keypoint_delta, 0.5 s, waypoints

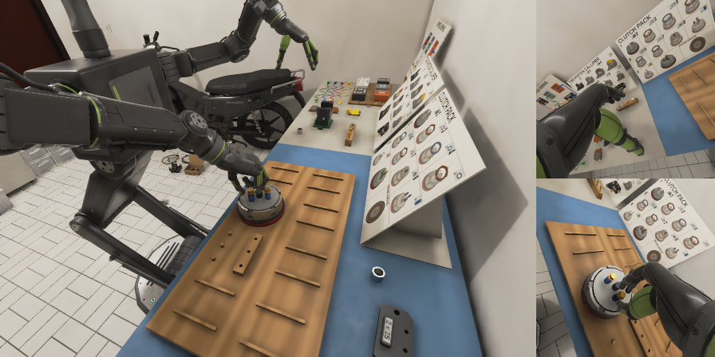R -75 400 489, 2 100 0, 97 -2 24, 22, tips 15 28 124, 24 65 125, 6 65 125, -10 40 66, -21 39 59. L 79 188 864, 0 100 0, -97 0 24, 96, tips 15 12 123, 21 -106 124, 4 -106 125, -13 -107 122, -28 -104 102. Base. Camera 505, -4 60 80, 100 7 0

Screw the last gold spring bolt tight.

R500500500514500503486500496t499508500i500493500m500493500r500500500l500500500 L500500500 B500500500
